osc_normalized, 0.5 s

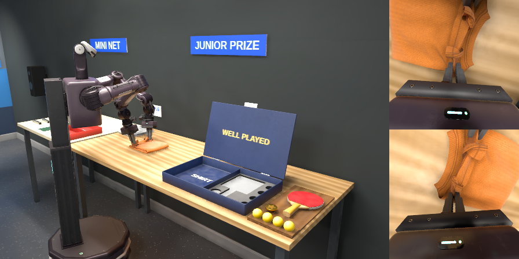R 357 66 837, 22 -10 -97, 67 -71 22, 5. L 486 114 837, -11 -22 -97, -47 87 -15, 7. Base. Camera -184 -1986 1500, 43 87 -27, 90 -44 -1

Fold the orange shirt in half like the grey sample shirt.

[0.001, 0.004, -0.002, -0.010, 0.001, 0.001, 1.00, -0.007, 0.006, -0.009, 0.000, 0.000, 0.000, 0.89, 0.000, 0.000, 0.000]
